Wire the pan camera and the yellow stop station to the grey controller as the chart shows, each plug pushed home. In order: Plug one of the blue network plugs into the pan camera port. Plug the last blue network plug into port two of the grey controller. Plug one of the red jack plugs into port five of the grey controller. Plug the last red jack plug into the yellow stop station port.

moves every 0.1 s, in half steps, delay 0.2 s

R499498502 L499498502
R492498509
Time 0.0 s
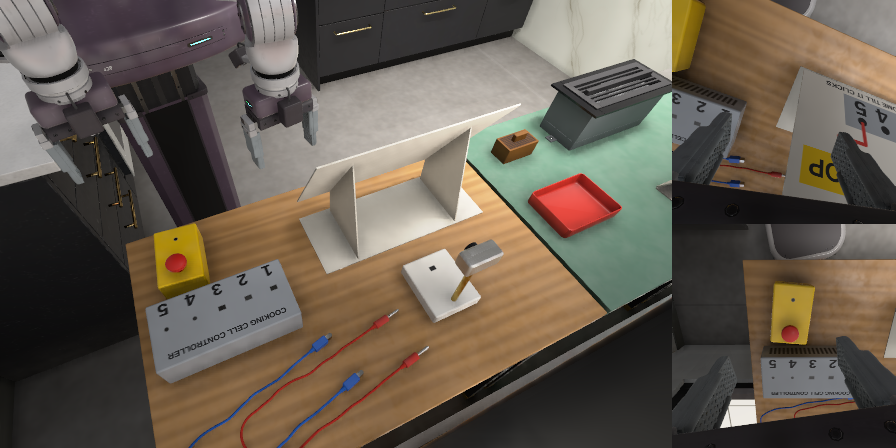C553 R414606357500600500581500558094e391487381 L477616375500600500581500558095e466498409

R482498522
R471498535
R461498543
R461498543
R467500537
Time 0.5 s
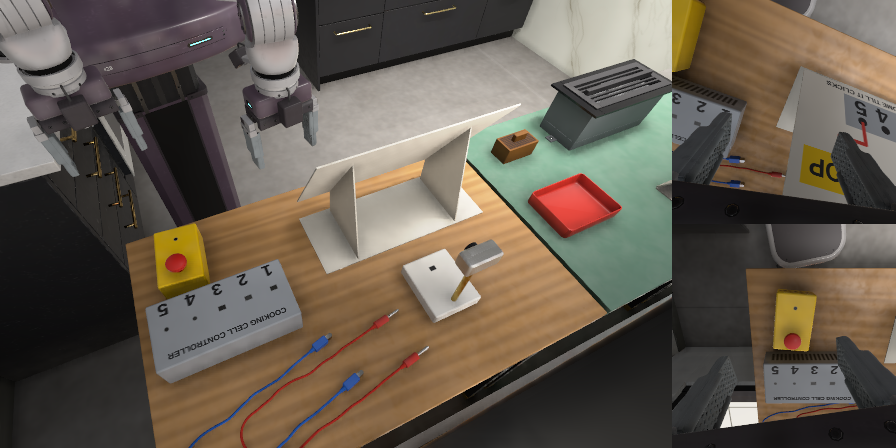C553 R410606362500600500581500558094e389486384 L477616375500600501581500558095e466498409

R481500523
R492498509
R497498503
hold
hold
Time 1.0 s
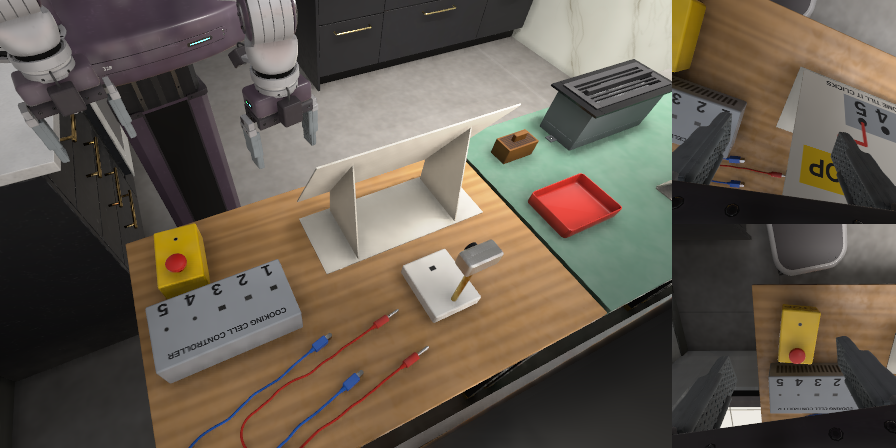C553 R404606368500600500581500558094e385485388 L477616375500600501581500558095e466498409

hold
hold
R499498504
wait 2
R497498503
B501501504
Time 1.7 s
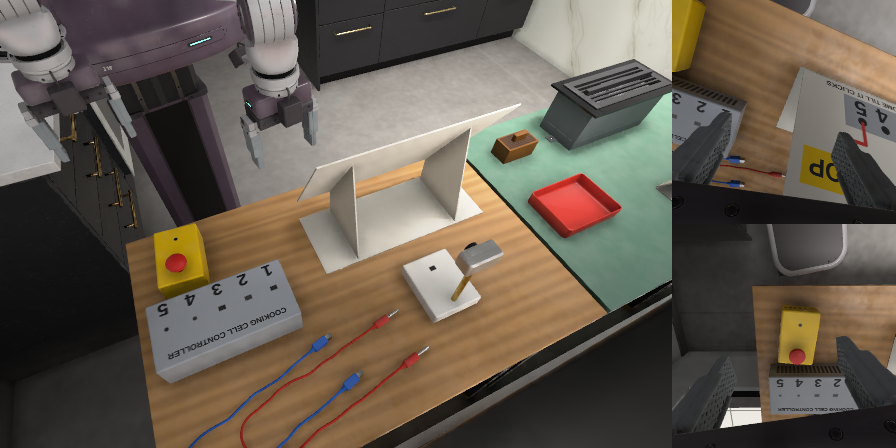C553 R404606368500600500581500558094e385484389 L477616375500600501581500558095e466498409

B503502513
R502498501 B507504526
B511507540
B513510552
B515512561
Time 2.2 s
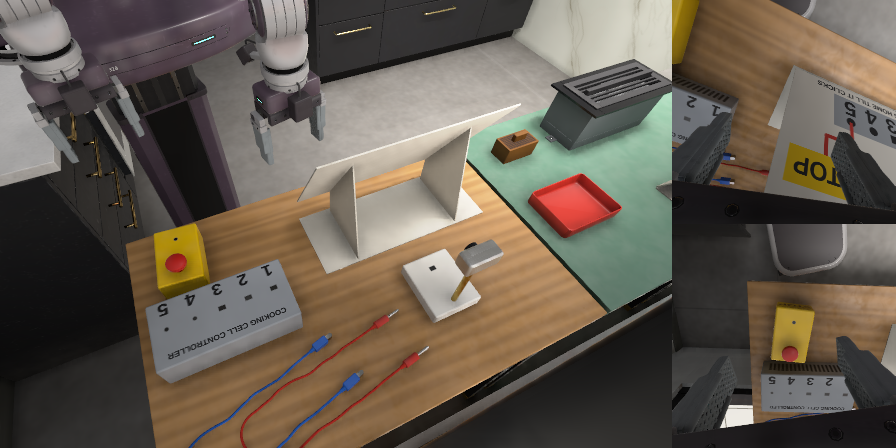C553 R407605368500600500579500561094e388484388 L481615378500600501579499561095e468498411

B518513569
B519514574
B519514577
B519515577
B519514574
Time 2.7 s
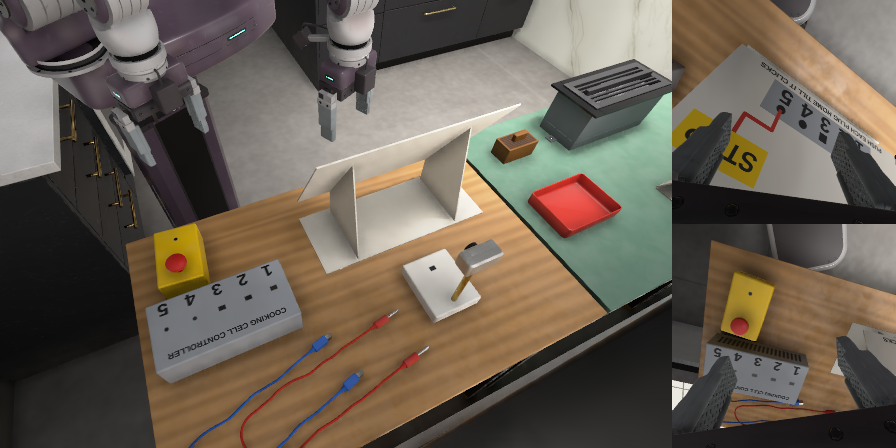C553 R439606369500600500560500580094e412484383 L507616398500600501561500579095e484498425

B518513570
B516512563
L496498502 B514510553
B511508542
B507505530
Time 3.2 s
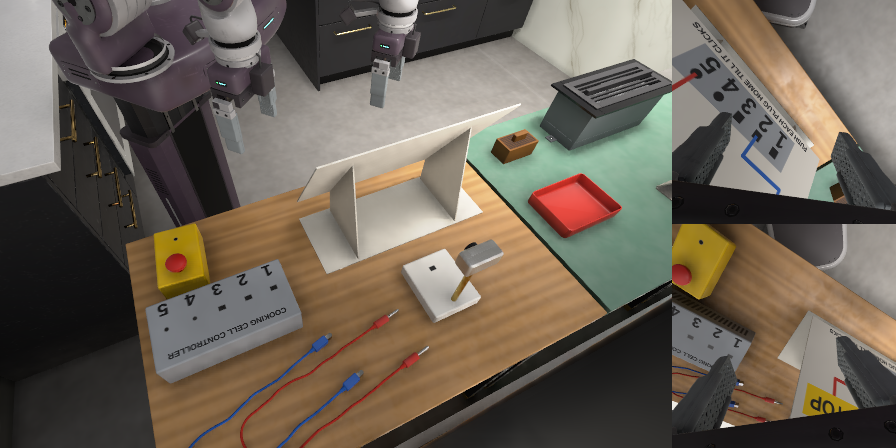C553 R468606379500600500538500592094e439484386 L527616424500600500539500592095e498498445

B504503517
hold
hold
hold
hold
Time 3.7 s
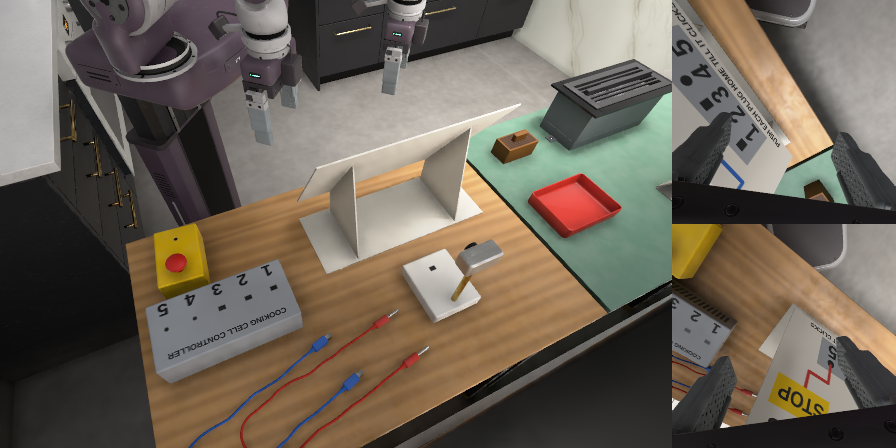C553 R476605383500600500531500595094e448484388 L531616432500600500531500595095e501498453

hold
hold
hold
hold
hold
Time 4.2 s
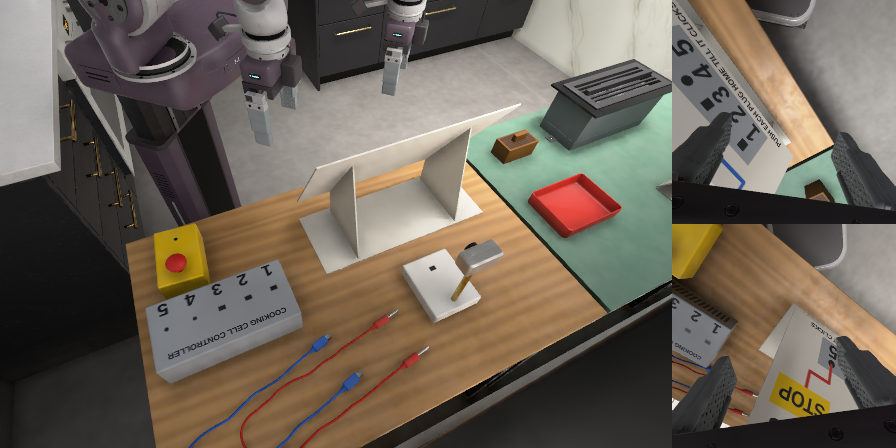C553 R476606383500600500531500595094e448484388 L531616432500600501532500595095e501498453

R498508500e500510500 L498508500e500510500
R498526500e500526500 L498526500e500526500
R499540502e502542500 L499540502e502542500
R499548502e506548499 L499548502e504548499
R498550500e508548498 L498550500e503548497
R498544500e502544500 L498542500e500544500
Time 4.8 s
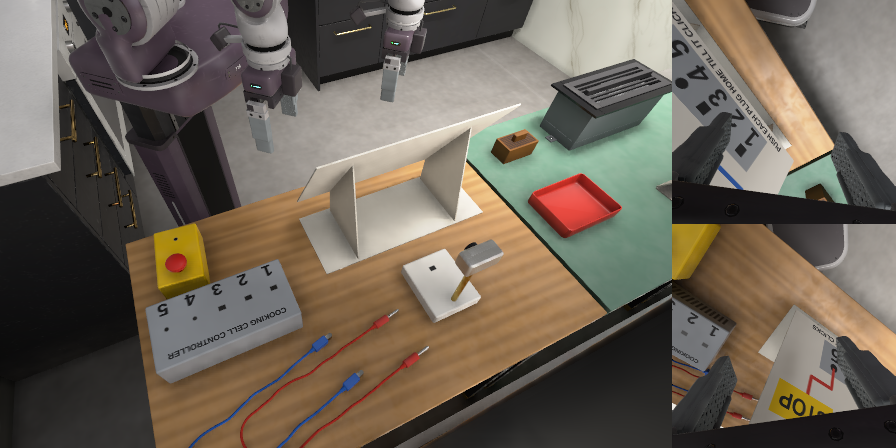C553 R475611383500600500531500595094e449489388 L531621432500600501532500595095e502503452

R498528500e486534503 L498528500e493534504
hold
hold
hold
hold
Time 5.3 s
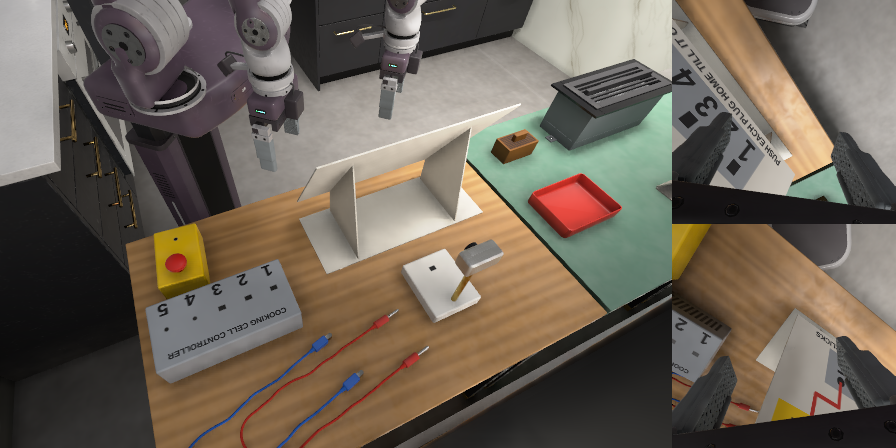C553 R475620383500600500531500595094e448499388 L531630432500600501532500595095e501513453

hold
E497500
E479499
E449497
E416496
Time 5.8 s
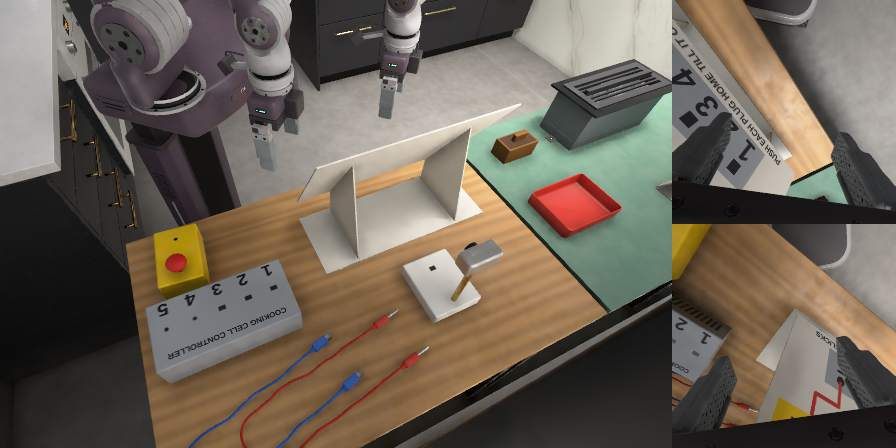C553 R476620383500600500531500595094e448499388 L531630432500600501532500595095e501513453

E394495
R498500501 E391495
E408495
E441497
hold
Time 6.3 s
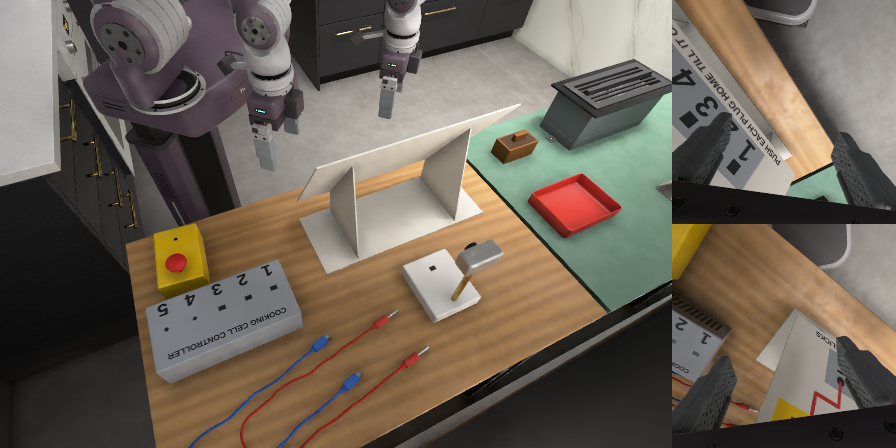C553 R476620383500600500531500595094e448499388 L531630432500600501532500595095e501513453

hold
hold
hold
hold
hold
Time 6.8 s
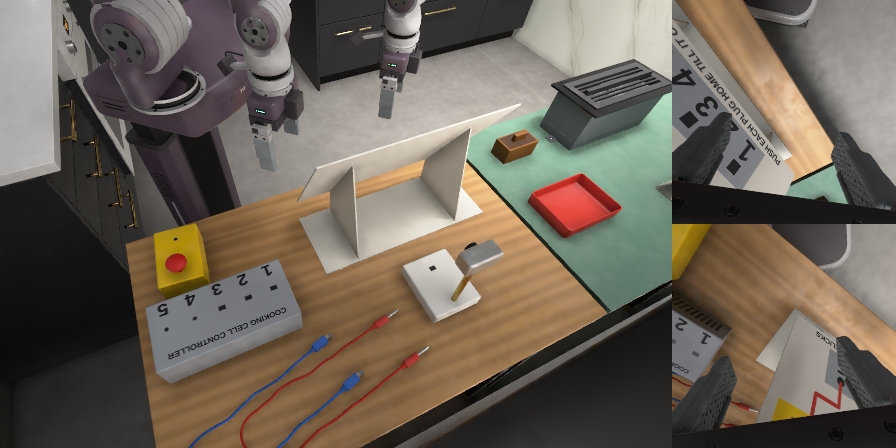C553 R476620383500600500531500595094e448499388 L531630432500600501532500595095e501513453

R500490484498498493497
R503480463495494488490
R504472446490490481492
R505470436484488476494
R506470426478486473500
R508472420474486475493
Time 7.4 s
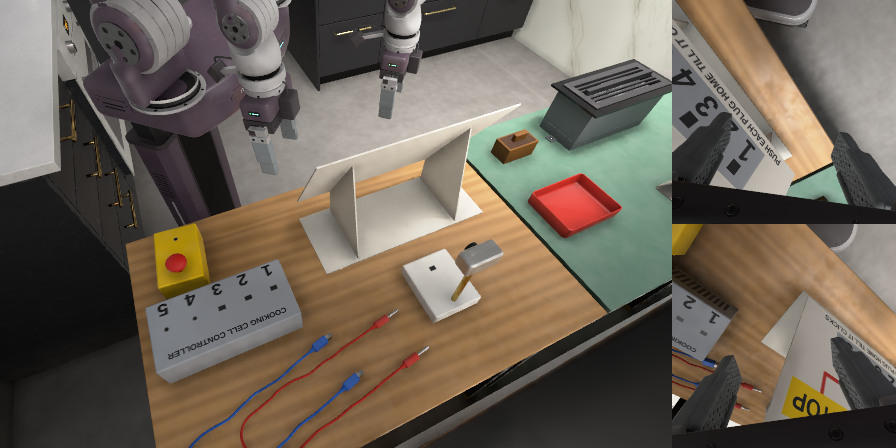C553 R477616374511599496526501597085e442497387 L531630432500600501532500595095e501513453

R508476414470488477500
R507480411467490477494
R501482409463490482500e503502484 Le499500502
R498484407461492485493e512506476
R500488405461494487500e517512467
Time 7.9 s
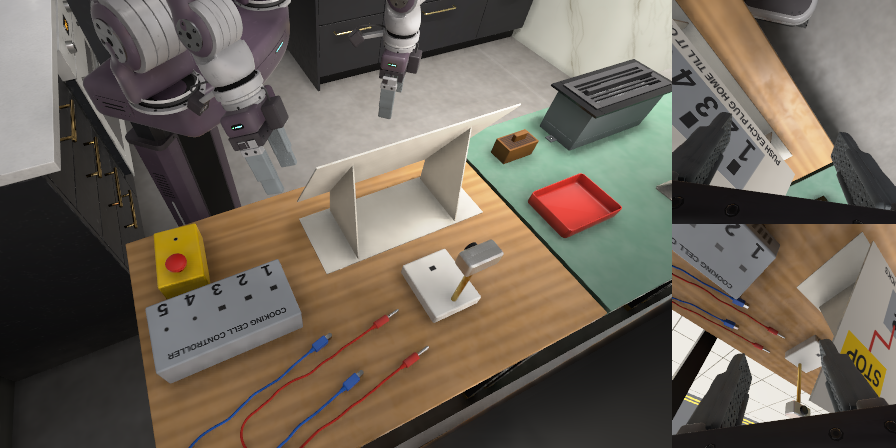C553 R480611356532592478518517597065e435496387 L531630432500600500532500595095e501513453

R501494409465492489491e522518453
R506508407482484493500
R506524407503474503491
R503542416515470507500
R499556428519470508492
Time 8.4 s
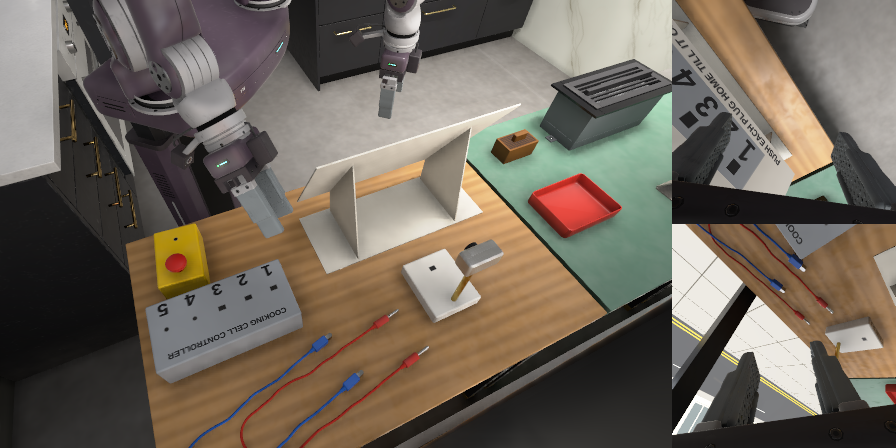C553 R481611329546580461508540591040e440499375 L531630432500600500532500595095e501513453

R498566441520470507500
R499572452521468503500
R500576463520468498500
R499578470520468496500
R501578474521468494500
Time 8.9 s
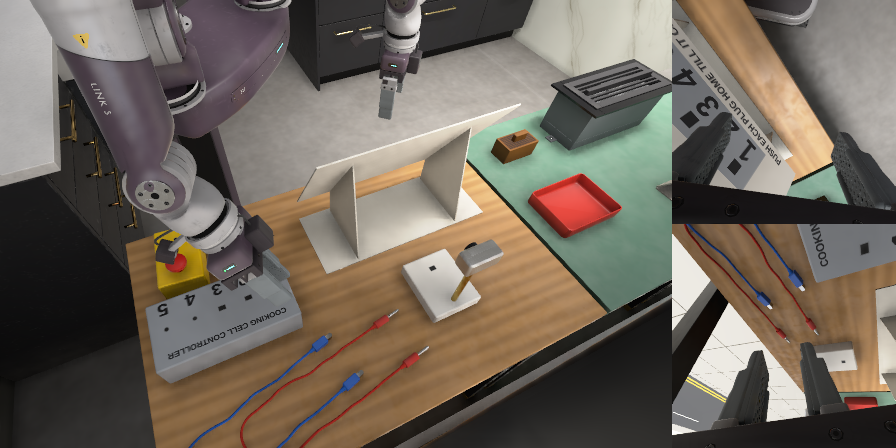C553 R482625313548587487482525595032e445511344 L531630432500600501532500595095e501513453

R503580479521468491500
R504580483520470488500
R508578488522470487500
R513572500519472487500
R517566514518474489500
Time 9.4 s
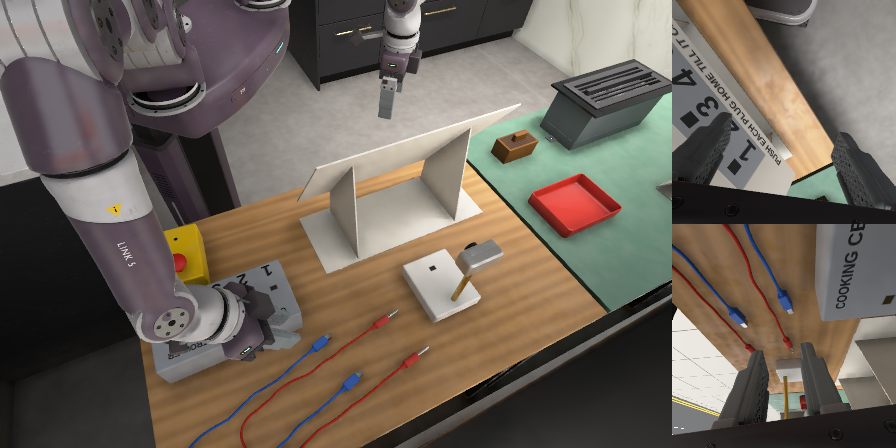C553 R484649305553582522453507588032e445536322 L531630432500600501532500595095e501513453

R519554521515480492500
R517542523511486493500
R511522515
hold
R499498502
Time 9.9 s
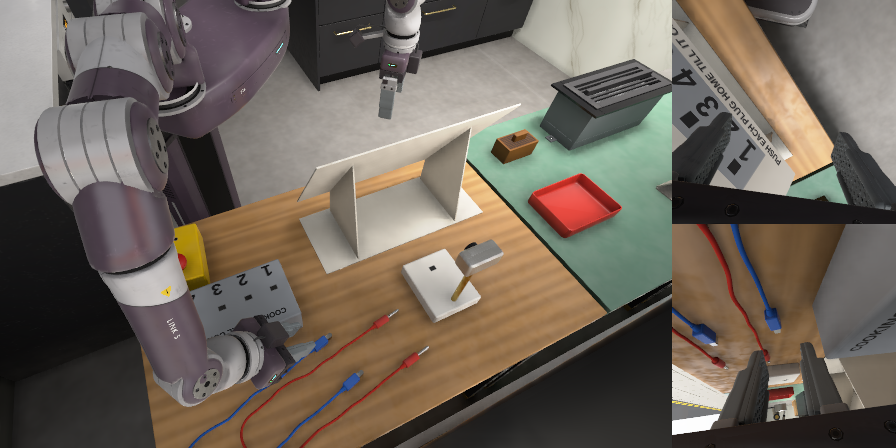C553 R488663308553573542437500578032e448560316 L531630432500600501532500595095e501513453

hold
R500500503500500500500
R506510505503500497500
R515522507505498494500
R522534508508498491500
